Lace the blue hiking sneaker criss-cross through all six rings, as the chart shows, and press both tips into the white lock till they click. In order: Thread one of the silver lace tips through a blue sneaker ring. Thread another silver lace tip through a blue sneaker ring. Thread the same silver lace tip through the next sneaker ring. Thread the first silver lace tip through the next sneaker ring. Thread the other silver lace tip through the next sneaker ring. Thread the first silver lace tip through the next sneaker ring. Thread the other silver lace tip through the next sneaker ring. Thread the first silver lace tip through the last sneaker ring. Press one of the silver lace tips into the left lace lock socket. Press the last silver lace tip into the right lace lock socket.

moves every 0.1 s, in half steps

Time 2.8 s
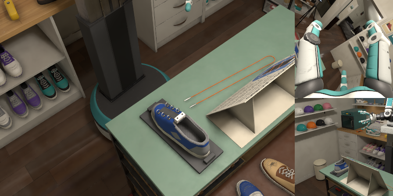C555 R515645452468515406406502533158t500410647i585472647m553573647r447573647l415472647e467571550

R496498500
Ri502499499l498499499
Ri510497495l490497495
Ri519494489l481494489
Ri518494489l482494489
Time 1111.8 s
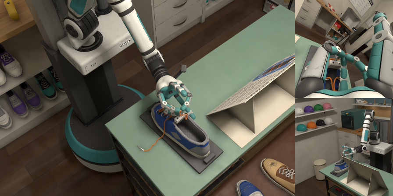C555 R514736401537506408409523465003t500491633i600468639m507507634r494507633l401468639e447645489

R494508502
R496506500
R496504500
hold
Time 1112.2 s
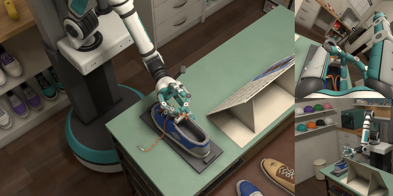C555 R514738401537506407409523465003t500491633i600468639m507507634r494507633l401468639e449646488

hold
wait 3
R498500500
R496502502
R496502502
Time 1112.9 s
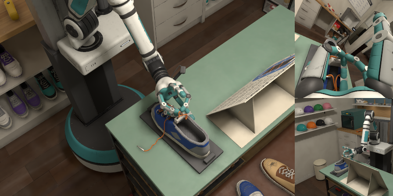C555 R514739402537506407409523465003t500491633i600468639m507507634r494507633l401468639e449646488

hold
R498500500
R498502500t500504497i499500501r503497497l501500501
Ri497500502l502501502
Ri496501502l504501503
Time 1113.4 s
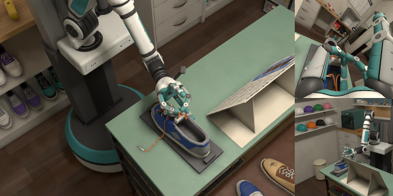C555 R514739402537506407409523465003t500491633i599468640m507507634r495508633l401468639e449647488

Ri496501502r502496497l504502503
Ri497501502
Ri498501501
hold
hold
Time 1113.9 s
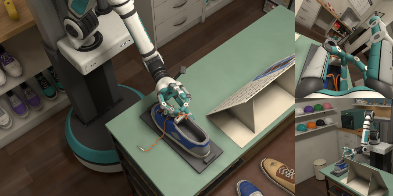C555 R514739402537506407409523465003t500491633i594470643m507507634r495508633l405470643e449647488

R496500498500500498500
R496500498500500496500
R496500498502500496500
R496502496504500496500
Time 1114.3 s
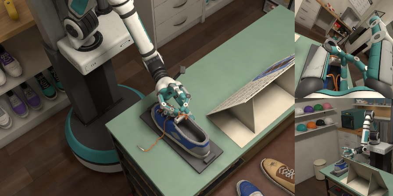C555 R514739401537507407409524465003t500491633i594470643m507507634r495507633l405470643e449646488

R498502496502500496500
R498504498
hold
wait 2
R498504498
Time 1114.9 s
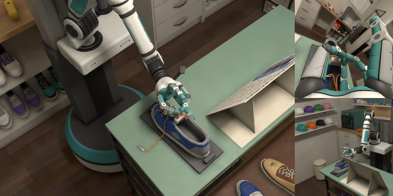C555 R514739401537507407409525466003t500491633i594470643m507507634r495507634l405470643e449646488

R500504500
R500504502496498500500
R502504504494498502500
R502504504494500504500
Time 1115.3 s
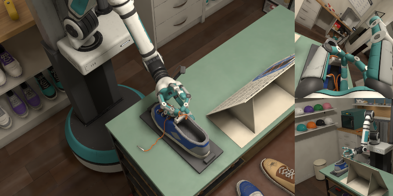C555 R514739402537506407409523465003t500491633i594470643m508507634r496508634l405470643e449647488

R502504506494500504500
R500502504496500502500
R500502504498500502500
hold
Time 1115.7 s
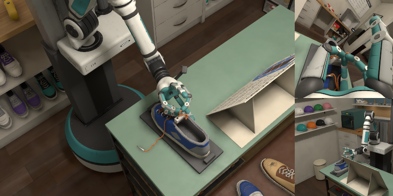C555 R515739403537504407409519464004t500491633i594470643m508507634r495509634l405470643e451647488

hold
hold
hold
Rt500508494i502499499m493494493r504492493l499499499
Rt500513489m490490489r507488489
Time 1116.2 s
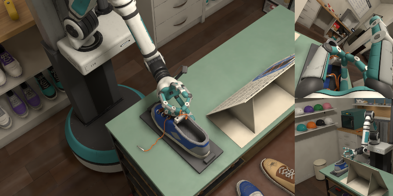C555 R515740403537504407409519464003t500492633i594469642m508507634r495509634l405469642e451647488

R498502502502500498500t500515486i499500501m488488486r508486486l501500500
R498504504t500515486i497501502l503501501
R498506504i496501502l504501502
R498510504i496501502l504501502
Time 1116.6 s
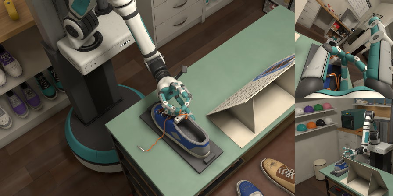C555 R515740403537504407409520464003t500492633i592470644m508507634r496509634l408470643e451648488

R500514504
R500514504
R498516502502500500500
R498516502
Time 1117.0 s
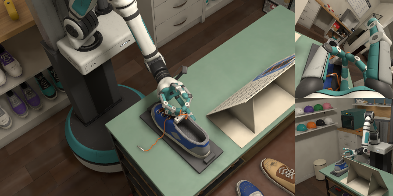C555 R515741403537504407409521465004t500492633i590471645m509507634r497509634l410470644e452648487

R498516502
hold
hold
R496508500i499501500r506485486l501501501
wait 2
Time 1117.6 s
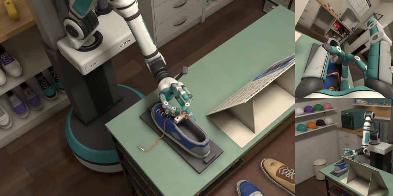C555 R515742403537504407409520465004t500492633i589471645m510506634r498509634l410471645e453649487

R496510498
R496512498
hold
R496514498
R496512498
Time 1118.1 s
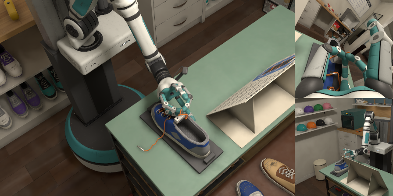C555 R515742403537504407409521465003t500492633i589471645m510506633r499508634l410471645e453649487

R496508498
R496502498
R496496498
R496490498
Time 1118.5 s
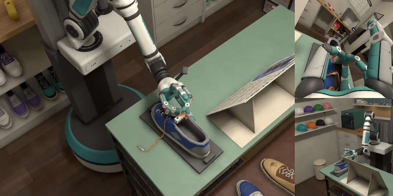C555 R515742403537505407409521465003t500492633i589471645m510506633r498508634l410471645e452648487

R496486498
R496484500
R498486500
hold
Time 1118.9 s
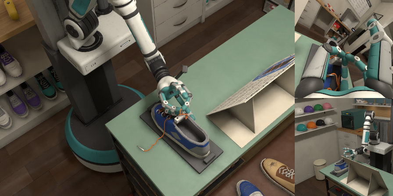C555 R515740403537505407409520465003t500492633i589471645m508507633r497509634l410471645e451647488

hold
hold
hold
R498498500
R498494500
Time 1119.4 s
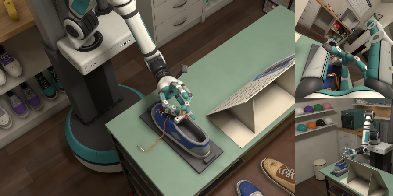C555 R515739403537505407409520465003t500492633i589471645m508507633r497509634l410471645e451647488

R498490500
R496488500
hold
R496496500
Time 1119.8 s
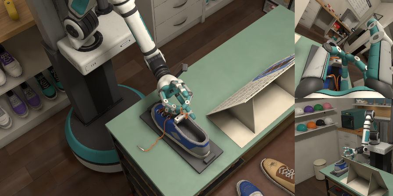C555 R515738403537505407409520465003t500492633i589471645m508507633r497509634l410471645e449646489

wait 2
R496500500
R496502500
R496504500
R496506500
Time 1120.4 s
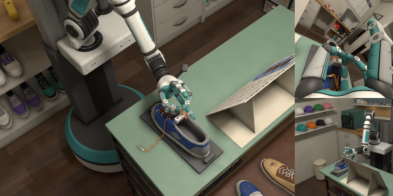C555 R515738403537505407409520465003t500492633i589471645m508507633r497509634l410471645e450647489

R496506500
R496506500
hold
R498502500
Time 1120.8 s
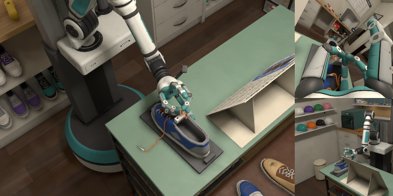C555 R515740403537504407409520465003t500492633i589471645m508507633r497509634l410471645e451647488

R498502500
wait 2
R498502500
R498504500
R498508500
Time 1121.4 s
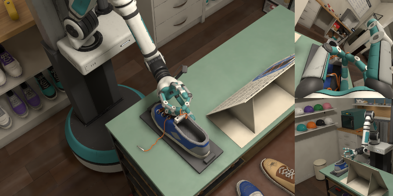C555 R515740403537504407409521465003t500492633i589471645m509507633r497509634l410471645e451648488

R498514500
R498516500
R496520500
R496522500
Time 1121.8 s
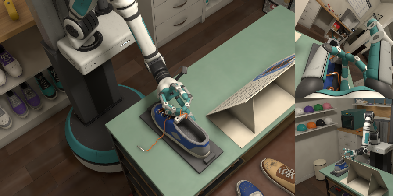C555 R515742403537504407409521464003t500492633i589471645m509506633r498509634l411471645e453649487

R496520500
R496522498
R496522498
R496522498
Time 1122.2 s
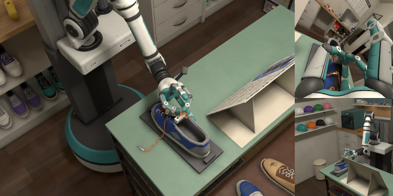C555 R515742404537503407409521465003t500491633i589471645m511506633r500508634l411471645e454649486

hold
hold
R496518498
R496514498
R494510498
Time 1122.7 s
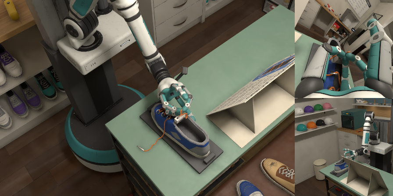C555 R515742404537504407409521465004t500491633i589471645m511506633r500508634l411471645e454649486

R494504498
R496496498
R496490498
R496488498
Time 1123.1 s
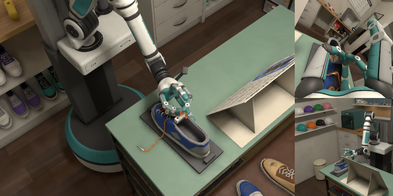C555 R515742403537505407409520465003t500492633i589471645m510506633r499508634l411471645e452648487

R496488500
hold
R498492500
hold
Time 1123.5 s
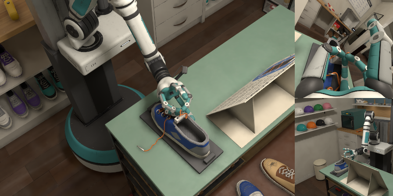C555 R515741403537505407409520465003t500492633i589471645m508507634r497509634l411471645e452648488

hold
R498496500
R498498500
R498500500
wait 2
R498498500
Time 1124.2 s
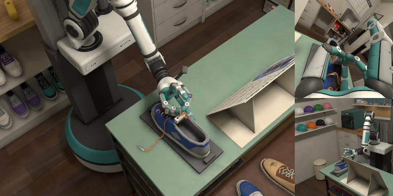C555 R515741403537505407409520465003t500492633i589471645m509507634r497509634l411471645e452648487

R498494500
R498486500
R498480500
R496482500
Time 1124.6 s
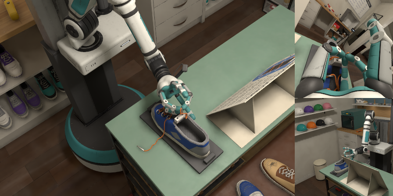C555 R515738403537504407409520465003t500492633i589471645m508507634r497509634l410471645e450647489

R496490500
hold
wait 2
R496500500
R496502500
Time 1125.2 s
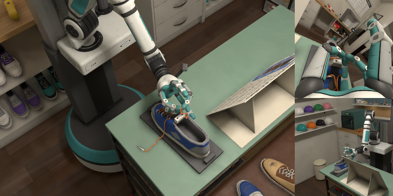C555 R515737403537505407409520465003t500492633i589471645m508507634r497509634l410471645e449646489

R496506500
R496508500
R498508498
R498506498
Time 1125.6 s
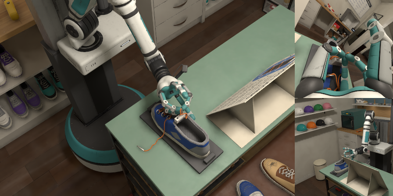C555 R515739403537504407409520465003t500492633i589471645m509507634r497509634l410471645e451647488

R496504500
R498504500
hold
hold
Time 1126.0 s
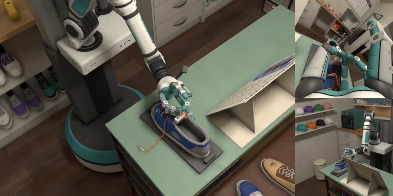C555 R515740403537504407409520465003t500492633i589471645m509507634r497509634l410471645e451648488

R498504500
R498506500
R498508500
R498512500
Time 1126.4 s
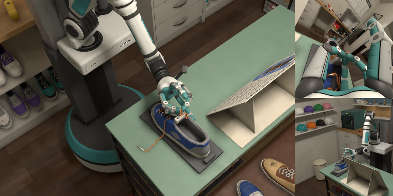C555 R515740403537504407409521465003t500492633i589471645m509507634r497509634l410471645e452648487

R498514500
R496518500
R496520500
R496518500
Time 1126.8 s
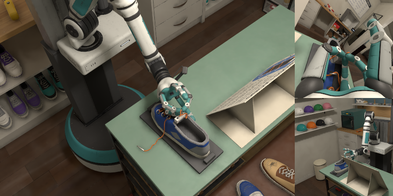C555 R515742404537504407409521465003t500492633i589471645m509507633r498509634l411471645e453649487

R496516498
hold
R496514500
R496510500
R496506498
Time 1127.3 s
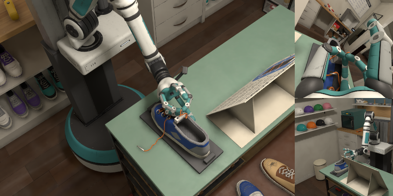C555 R515742404537504407409521465003t500492633i589471645m509506633r498509634l411471645e453649487

R496502498
R496500500
R496498500
hold
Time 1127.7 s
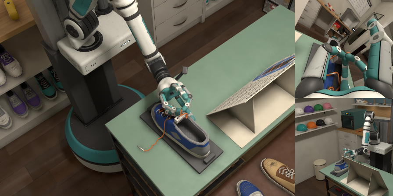C555 R515742403537505407409521465003t500492633i589471645m509507633r498509634l411471645e452648487

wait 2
Rt500514487i502499499m489489488r505488488l498499498
Rt500505493i512496494m494496494r500495494l489496494
Rt500494498i515495491m500505498r494504499l483494489
Rt500490500i517494489m502508499r491507500l483494488
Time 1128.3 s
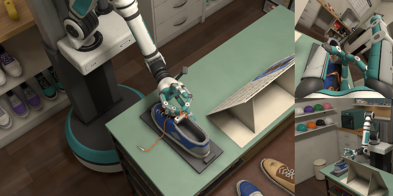C555 R515741403537505407409520465004t500490632i598468640m509507632r497509633l401468640e452648487

Rt500490501i514495489r491507499l486495489
Rt500494501r491507499
Rt500499500i505498495r492507501
R496504496r492508503
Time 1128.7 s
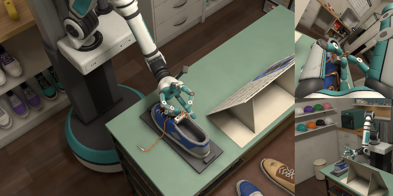C555 R515741404537505407409520465018t500481633i611464630m511514632r492511628l387463629e452648488

Rr493508505
Rr493509505
Rr493509506
R494504496r493510507
R494502498r493510507
R492500502r493511507
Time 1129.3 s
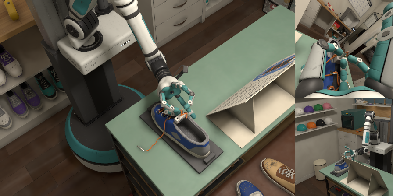C555 R516741404536505407408520465020t500482632i613463629m511514632r489513631l387463629e452648488

R490496507
R491490513
R491486518r498507503
R491482526r500504502
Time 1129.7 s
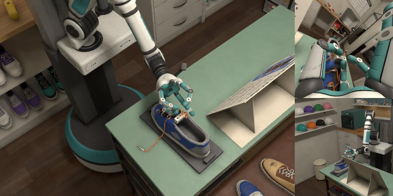C555 R514739407537505407409521465026t500482632i613463629m511514632r484522636l387463629e450646490

R494478530r504495498
R495476528r505493496
R495482520
R497488514
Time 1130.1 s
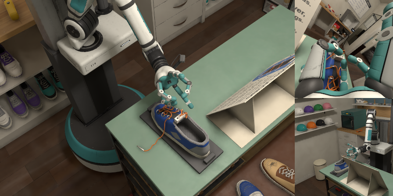C555 R514735413537505407409520465022t500482632i613463629m511514632r488517634l387463629e446644495

R496492506r501498499
hold
hold
hold
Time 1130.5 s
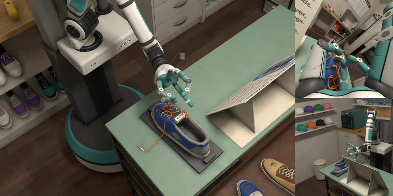C555 R513734414537505407409520465021t500482632i613463629m511514632r489515633l387463629e445643495

R500496502506502502500
R502494504514506503500
R504488506524512507500
R508486508532518508500
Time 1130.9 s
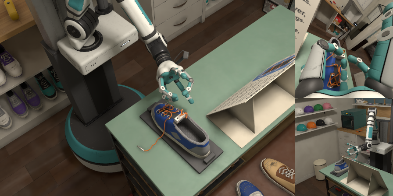C555 R515733414530519406406521474020t500482632i613463629m511514632r489515633l387463629e441641499

R511486509536518508500
R513486509537518510500
R512484507537520510500
R512486507537518510500
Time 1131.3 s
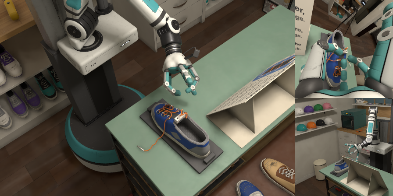C555 R517731417514545412402519493020t500482632i613463629m511514632r489515633l387463629e436639503

R508490508528514507500
R502494504518510505500
R498496502
R498498500502502500500
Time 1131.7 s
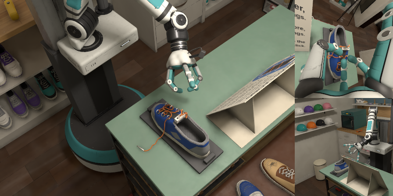C555 R518731418508556417401516501020t500482632i613463629m511514632r489515633l387463629e436639503

R496498500
hold
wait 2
R492498498505508490500
R486498497511516475500
